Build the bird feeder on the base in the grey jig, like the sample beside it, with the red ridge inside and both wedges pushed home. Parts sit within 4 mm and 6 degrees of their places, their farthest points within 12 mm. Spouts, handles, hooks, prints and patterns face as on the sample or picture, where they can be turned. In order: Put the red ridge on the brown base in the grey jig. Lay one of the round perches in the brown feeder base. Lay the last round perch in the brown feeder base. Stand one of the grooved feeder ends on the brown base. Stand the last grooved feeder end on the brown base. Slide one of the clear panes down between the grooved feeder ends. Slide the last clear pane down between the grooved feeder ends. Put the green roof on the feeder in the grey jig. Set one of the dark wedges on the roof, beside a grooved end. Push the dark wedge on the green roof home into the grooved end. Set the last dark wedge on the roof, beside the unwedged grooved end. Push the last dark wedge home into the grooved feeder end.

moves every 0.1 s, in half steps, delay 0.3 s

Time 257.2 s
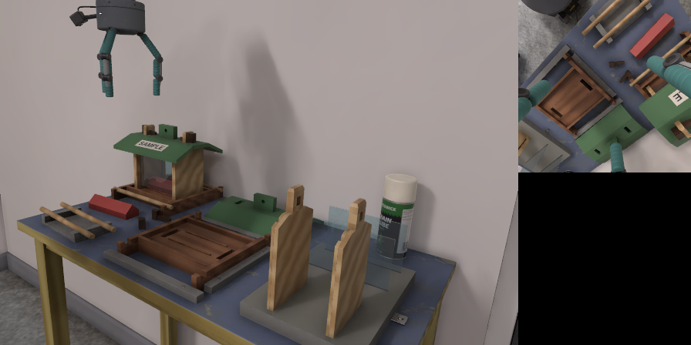C515 R424518476500600501420500559128e392451427

hold
R497500501
R495500501 B500500498
R491500504500498500500 B501500495
R487500506500496500500 B501500493
R484500507500496500500 B502500492
R481500509500496500500 B502500490
R475500511500496500500 B502500488
R472500511500494500500 B503500486
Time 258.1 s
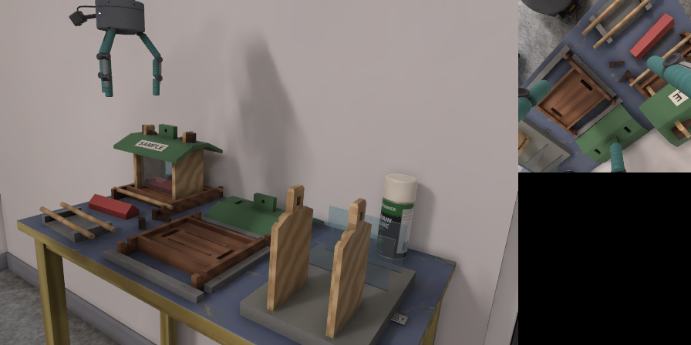C515 R424518476500600501419500559128e392451427

R470500512500494500500 B503500484
R469500514500494500500 B503500482
R466500515500492500500 B503501481
R463500515500492500500 B504501480
R459500518500492500500 B504500479
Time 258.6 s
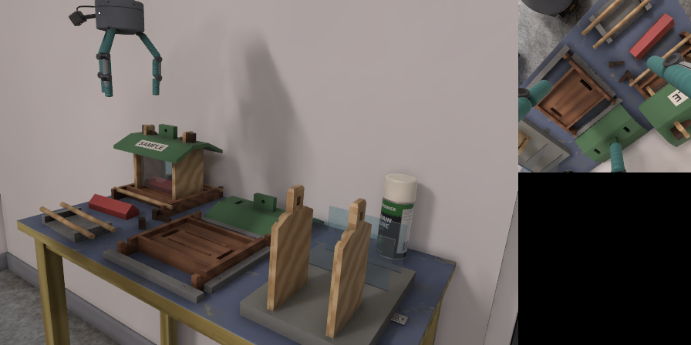C515 R423518477501600501420500559128e393450426

R459500518499490502500 B504500478
R458500517499490502500 B504501477
R455500517500492500500 B504501477
R453500521500492500500 B505500477
R457500518500490500500 B505501476
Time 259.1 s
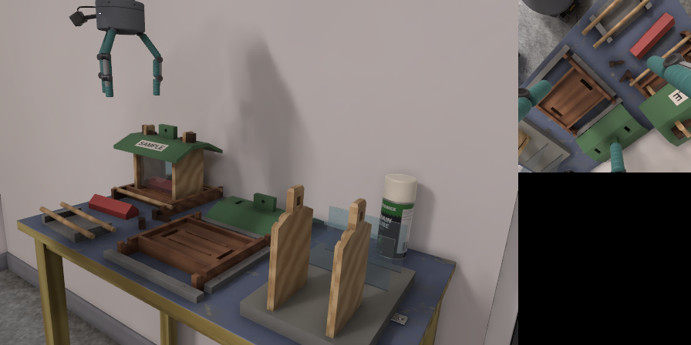C515 R424518476501600501419500559128e394449426

R459500518500490500500 B504501476
R454500519500490500500 B504501476
R456500516502490501500 B504501477
R458500517502492501500 B504501477
R463500515500492500500 B504501478
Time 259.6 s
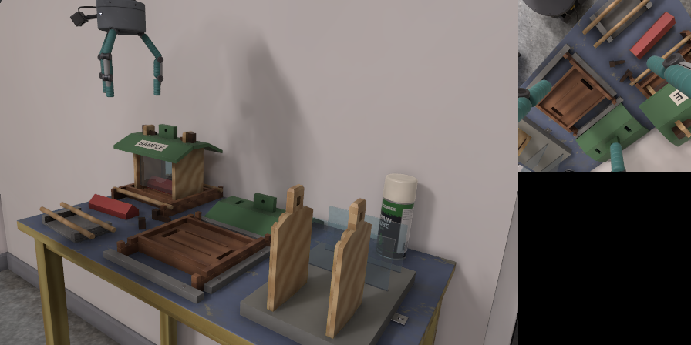C515 R424518477501600500420500559128e395449425

R463500515500492500500 B504501479
R463500515499492502500 B503501480
R466500515499492502500 B503501481
R470500512500492500500 B503501483
R474500513500494500500 B502501485
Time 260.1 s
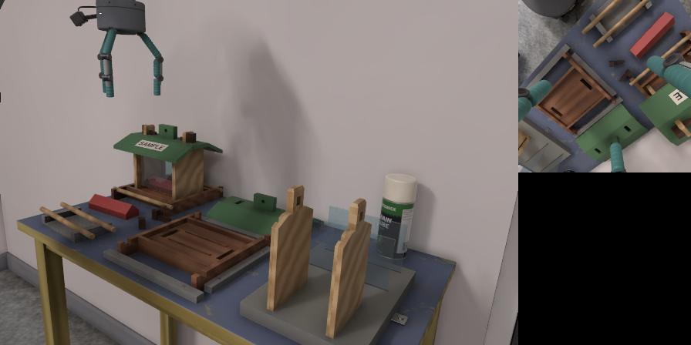C515 R424518476501600501420500560128e396448424

R477500512500496500500 B501501486
R479500511500496500500 B501500488
R482500510500496500500 B500500490
R489500507500496500500 B500500492
R489500507 B500500494
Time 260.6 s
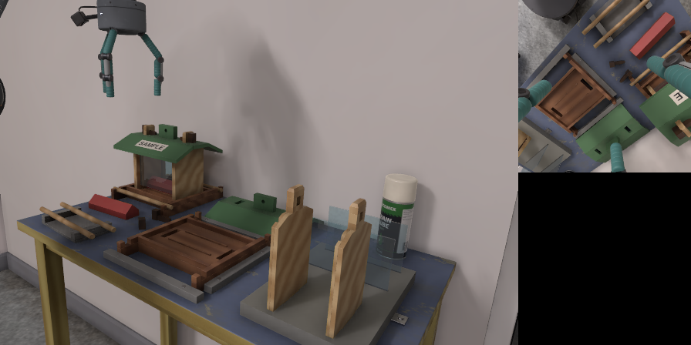C515 R424518476500600501420500560128e398448424

B500500496
R498500503
hold
hold
hold
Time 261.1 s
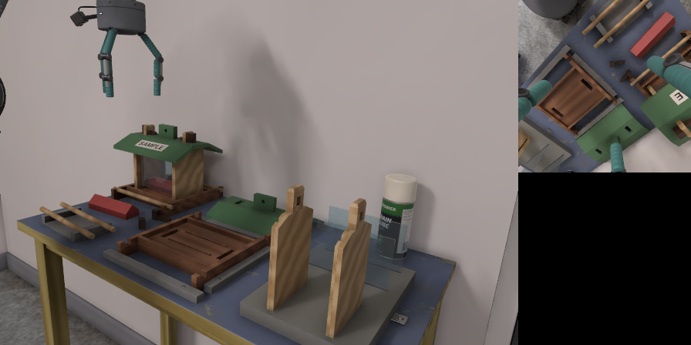C515 R424518476500600501420500560128e398448423

R501504503
R500514512500494500500
R500532528498488499500
R497552545498482499500e518522536
R490572559498476499500e523532544
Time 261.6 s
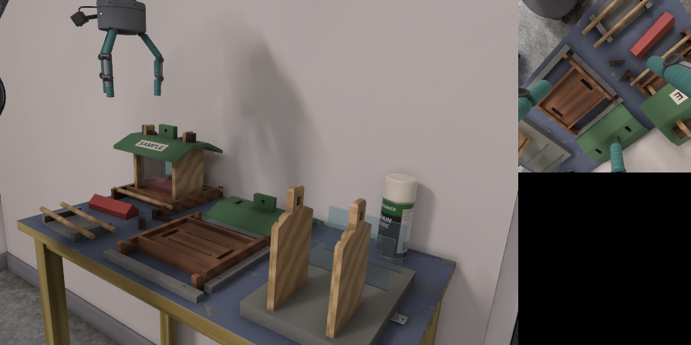C515 R424518476500600501420500560128e398448424

R483590564500470500500e520542553
R472606567500468500500e512550558
R458620568502466501500e503558558
R446628561502464501500e495564553
R439628548503466502500e490568545
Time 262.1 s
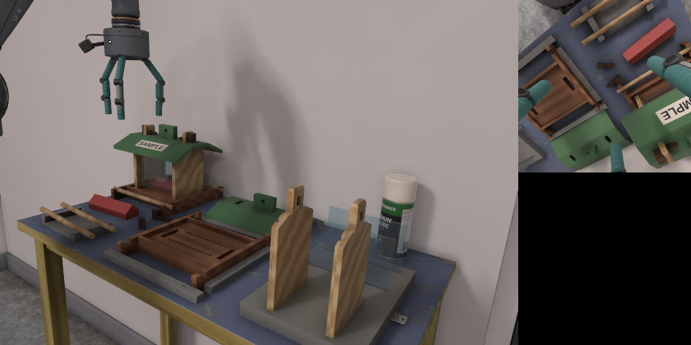C515 R422534489501600499410501544128e402455435

R437622532504470500500e483568536
R439612520504474500500e480562526
R446594512503478502500e482554519
R459570506503484502500e486540508
R474544501503490502500
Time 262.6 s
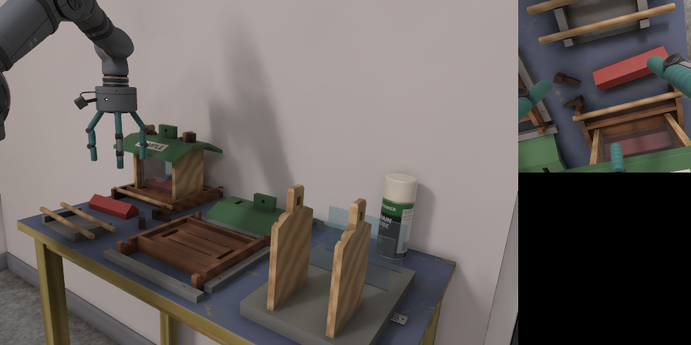C515 R408568503501600498401501514128e400473450

R488518500
hold
R500500500
hold
R500500500500500500463
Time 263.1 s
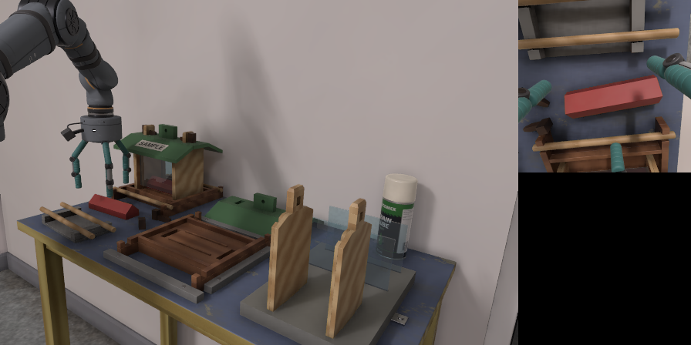C515 R398584505500600500400500501128e396483453

R501506503
R501514505
R504526514
R505536519
R505542519
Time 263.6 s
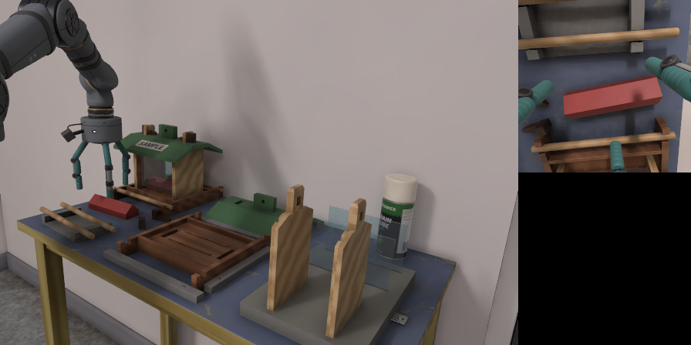C515 R398586505500600500400500501117e397484454

R502540515502502501500
R502534508
R501528503
R500520500
R500514500
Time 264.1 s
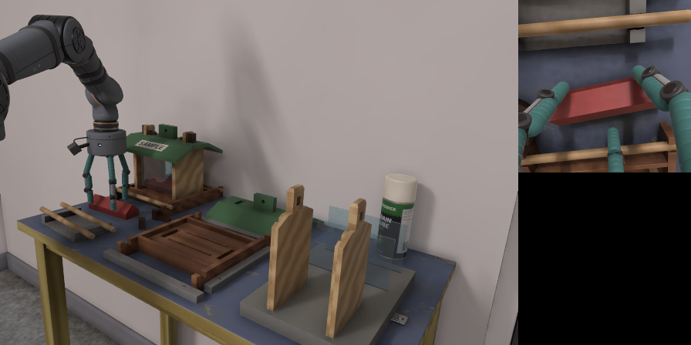C515 R399595509500600500400500502091e397491458

R500506500
R500502500
hold
hold
R500500500500500500466
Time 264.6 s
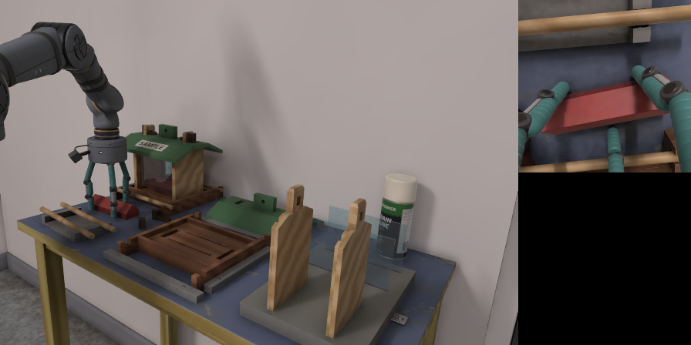C515 R399599509500600500400500502091e397494459

hold
hold
hold
hold
hold
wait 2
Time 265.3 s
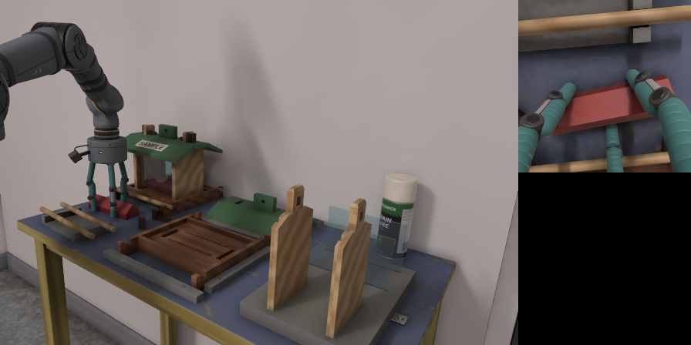C515 R399599509500600500400500502071e397494459

R500498500
R500492500
R504482498
R513470489
R526462476
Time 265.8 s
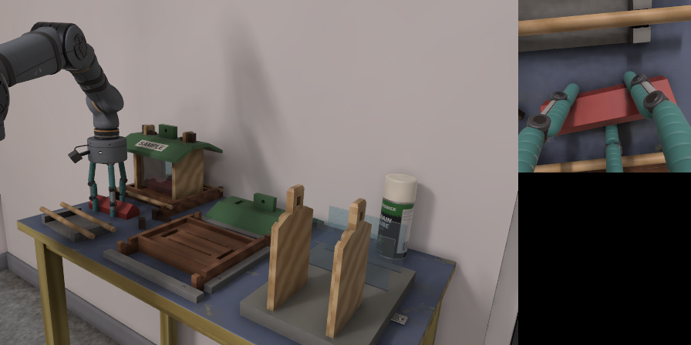C515 R399599509500600500400500502067e397494459

R545462459
R562464446
R574470434497502501500
R579476428497504501500
R582480428
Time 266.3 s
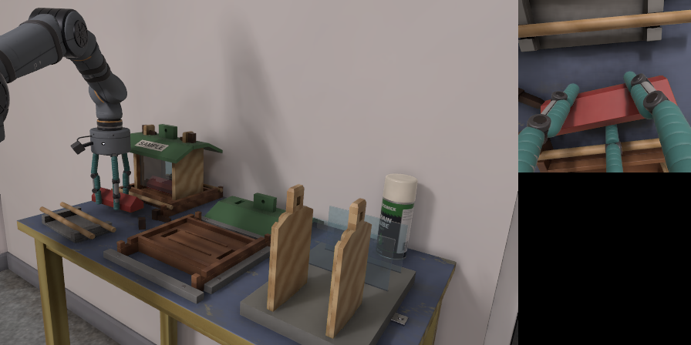C515 R405591504500600501400500502067e401487454

R582484428500504500500
R582488428e550486443
R584492429498502499500
R585492427498504499500
R585496427
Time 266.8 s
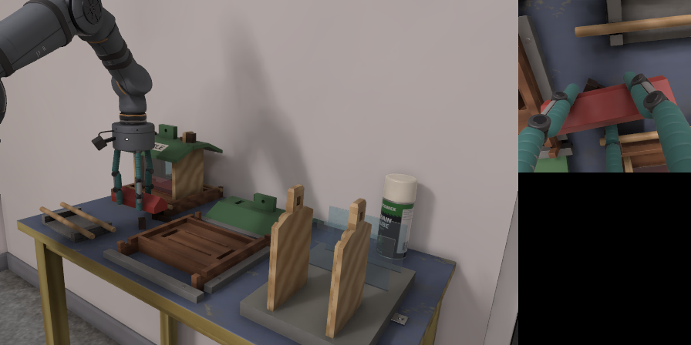C515 R429585484500600501400500505067e417477435

R586498430500502500500
R584502429500502500500
R582506432498504499500
R573508439
R559512451
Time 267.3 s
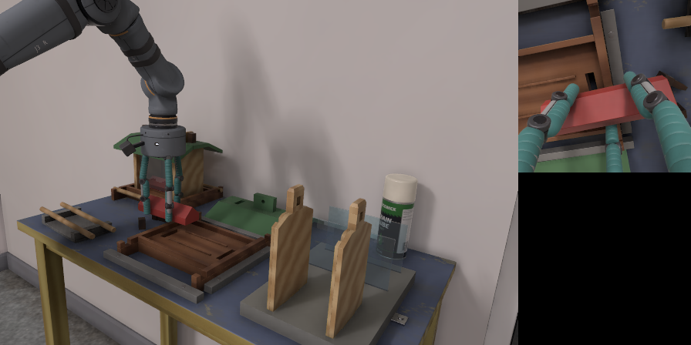C515 R450583466500600501400500507067e428475424

R541514466500502500500
R523514481
R510512492
hold
hold
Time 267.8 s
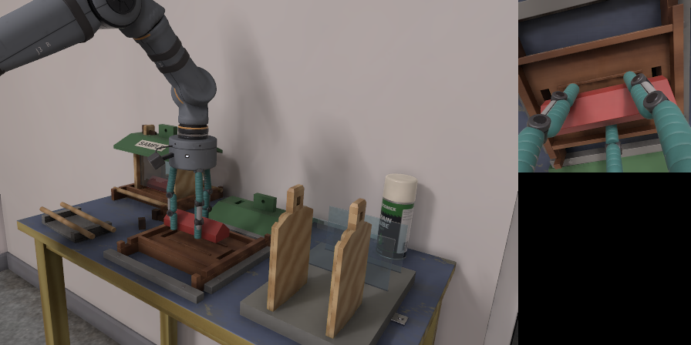C515 R468586451500600500400500509067e438477415

hold
R498502503
R495508504
R495514504500502500500
R495518504502502501500
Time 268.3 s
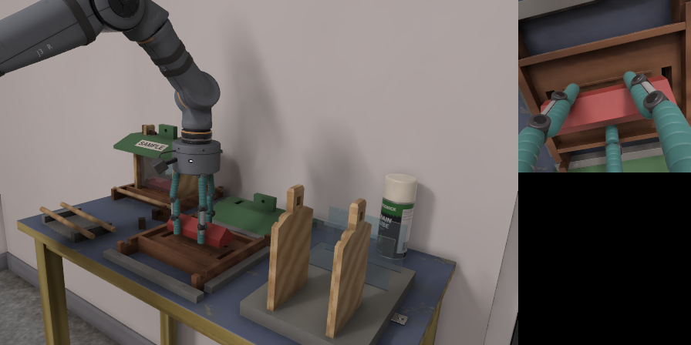C515 R469588450500600500400500509067e439478415

R496518502
R499516502
R500512500
R500508500
hold
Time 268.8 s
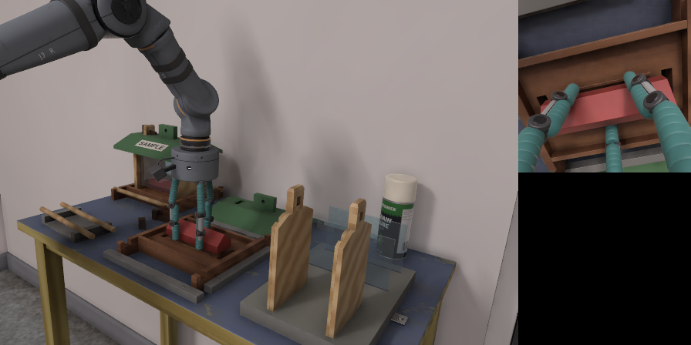C515 R468592451499600501401499510067e440480416

hold
R500504500500500500520
R500500500
R500492500
R499482502
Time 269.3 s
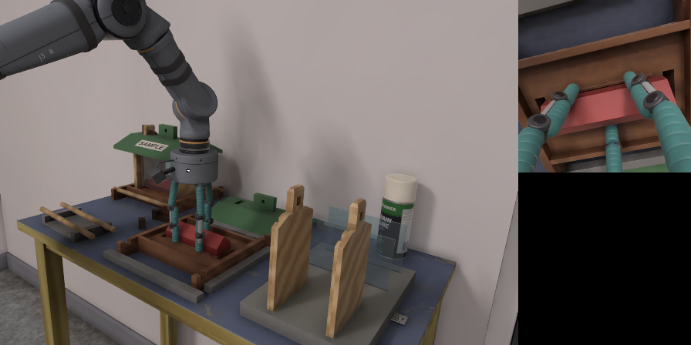C515 R468593451500600501401500510067e440481417

R497466501
R492454502
R476450509499502502500
R456456516
R433470523
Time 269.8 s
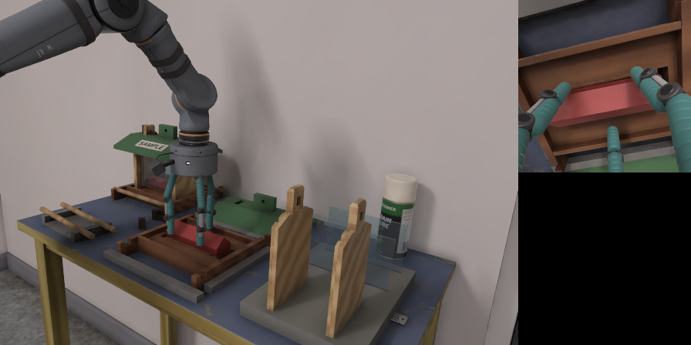C515 R467588451500600501401500510087e439478416

R415486526500502500500e451478508
R404498529e448486513
R399504529e448492521
R397506532
R395506533
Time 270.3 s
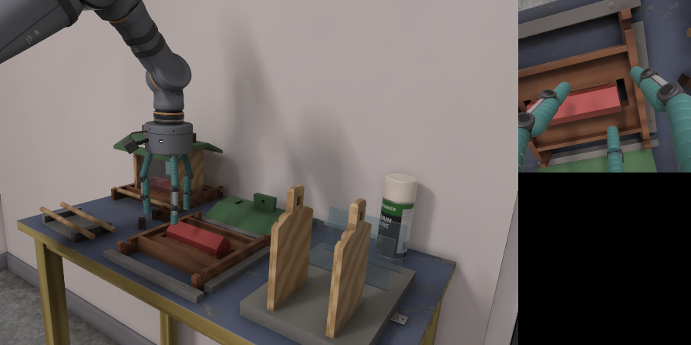C515 R451579457500600501401500512087e429470416

R395506533500500500500
R396506531500502500500
R397506529
R397508529
R397508529499502502500
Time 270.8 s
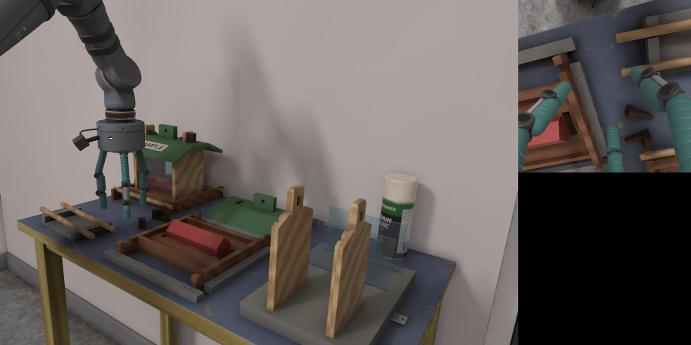C515 R422581465500600501401500512087e414467422

R398508528
R407508524500502500500
R422508519
R445506514
R467504508
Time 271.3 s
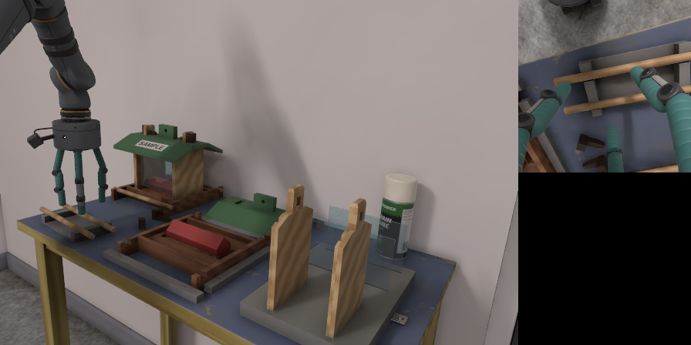C515 R394583473500600500401500514087e398468431

R484502504
hold
R500498500500502500500
hold
hold
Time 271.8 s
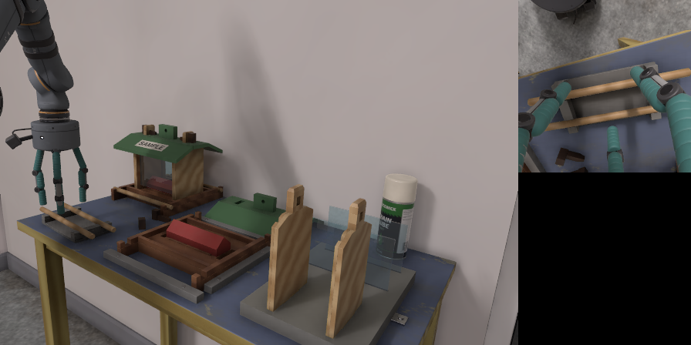C515 R383584476500600500401500515087e389469434

R500510500500500500460
R500520500500500500460
R498534499500500500460
R498542499502502501460
R500540500502502501466
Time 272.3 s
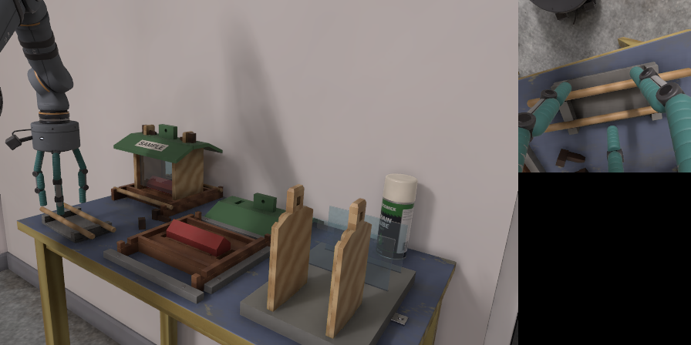C515 R383586475500600500401500516084e389470435

R500534500
R500524500
R500512500
R500504500
hold
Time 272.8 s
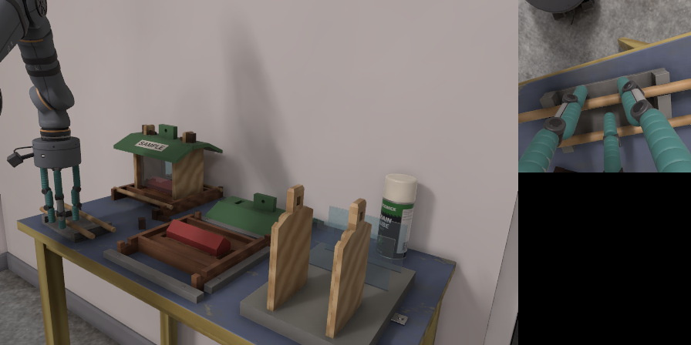C515 R383595475500600500401500516042e389476438

hold
R500500500500500500472
hold
hold
hold
hold
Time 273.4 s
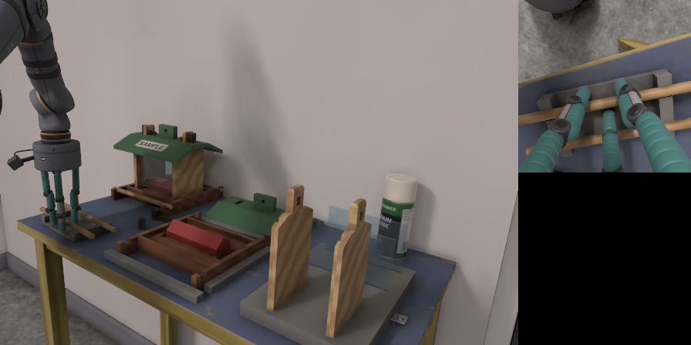C515 R383596475500600501401500516033e389477439

hold
hold
hold
hold
R500492500
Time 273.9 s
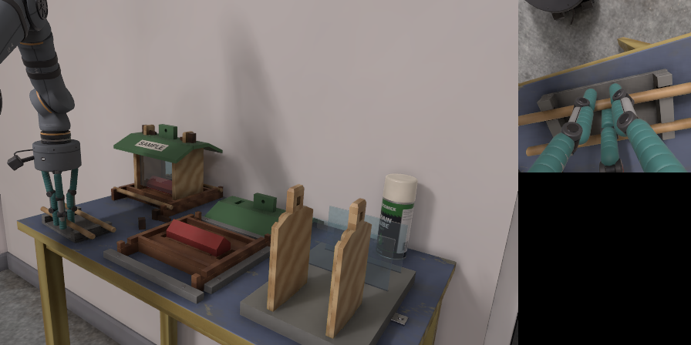C515 R383596475500600501401500516021e389477439

R500482500
R505468496e506484482
R515456490
R532448482500498500500
R549450468
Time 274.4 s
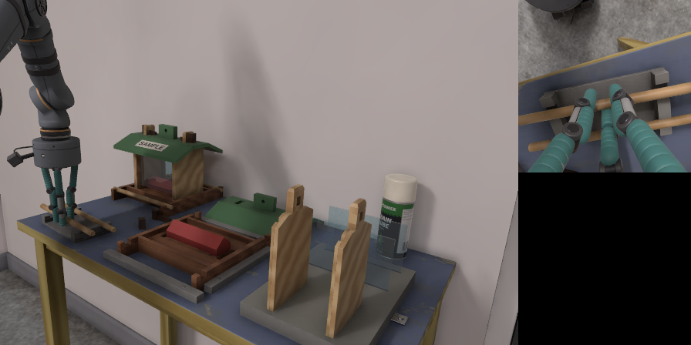C515 R383594475500600501401500516020e389476438

R568464456498498499500
R580478447
R587490443499498502500
R590498442
R591500440
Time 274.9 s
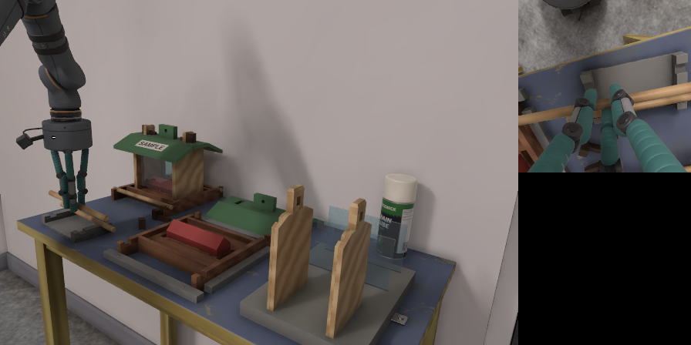C515 R395582467500600501401500515020e396467428

R591500440
R591498440498498499500
R590498442
R590500442
R590506442
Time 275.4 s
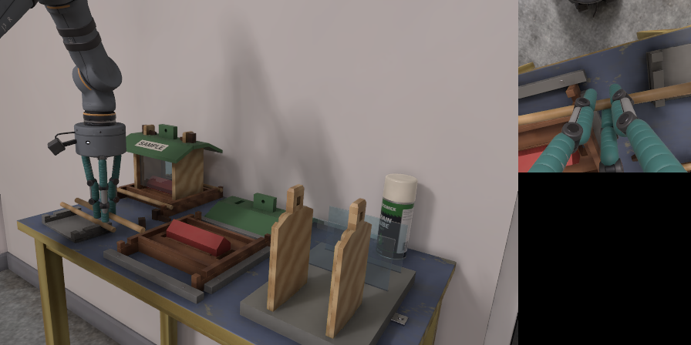C515 R420581451499600501401499514020e410463415

R586514444499498497500
R579522449501496498500
R563528460501496498500
R547530472499496497500
R525524485e516524496
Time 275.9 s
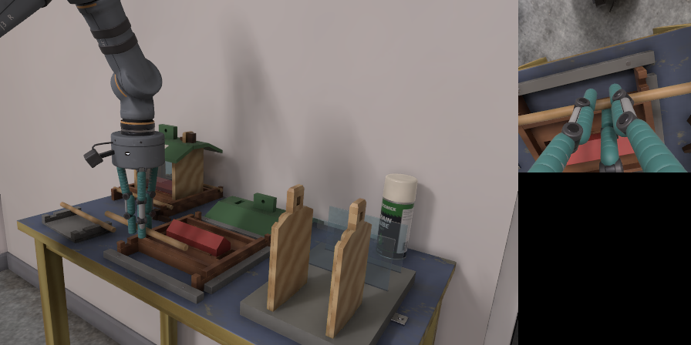C515 R446584434500600501401500511020e427464403

R510516494
hold
R500502500
hold
hold
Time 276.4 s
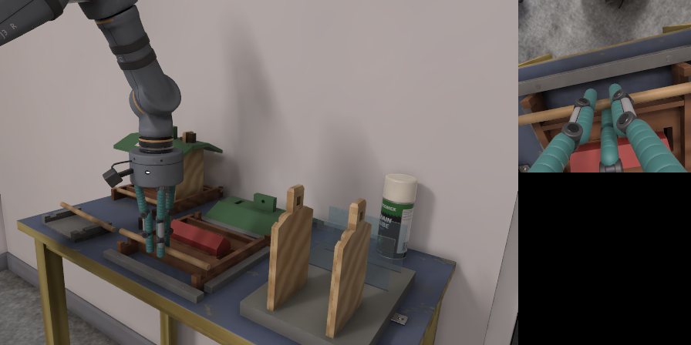C515 R453589430501600500400501510020e431469402

R500504500
R500508500
R502514501
R502520501502500501500
R500522500
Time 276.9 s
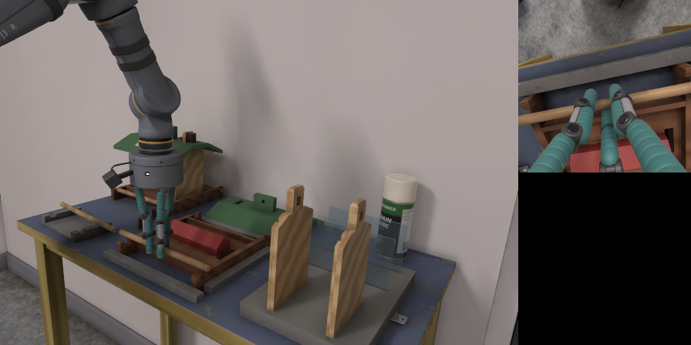C515 R453590430501600500400501510020e432470402

R500518500
R500512500
R500508500
hold
hold
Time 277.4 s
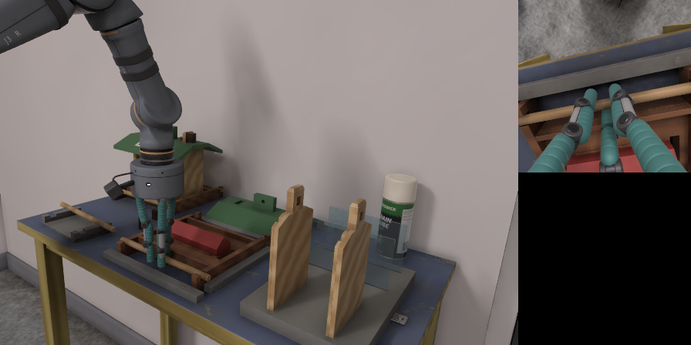C515 R454595430501600501400501510020e433472403

R498504499499500502511
R498500499
R498494499
R500482500
R499464502
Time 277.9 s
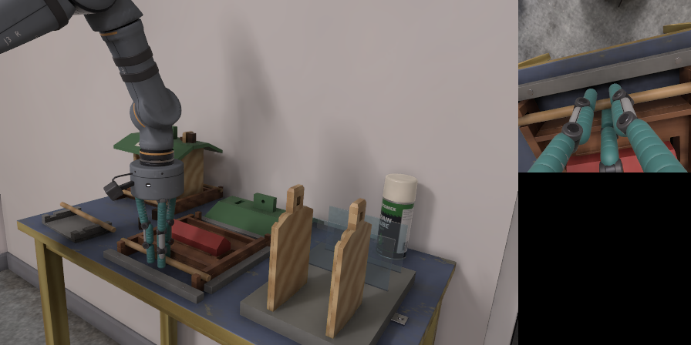C515 R453595430500600501400500510025e433473403

R498452503
R488446512
R475448522500502500500
R459460538498504499500
R442476554
